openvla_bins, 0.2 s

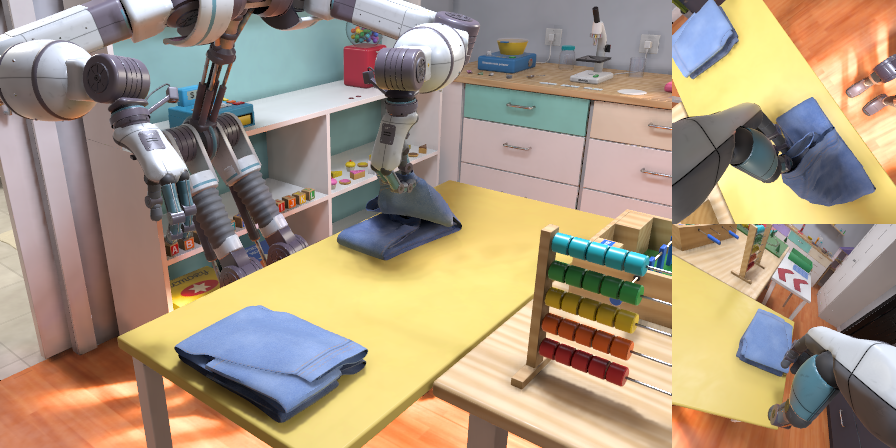R -291 -5 1139, -5 89 45, 62 38 -69, 69, tips 21 14 153, 30 102 154, 6 103 155. L 152 -101 1435, 44 49 75, 48 -84 27, 0, tips 24 -54 151, 31 -71 155, 6 -64 152. Base. Camera 635, -2 -92 -39

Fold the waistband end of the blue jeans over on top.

128 128 128 128 128 128 148 128 128 128 128 128 128 128 128 128 120 146 126 135 130 121 0 128 128 128 128 128 128 128 128 128 128 128 128
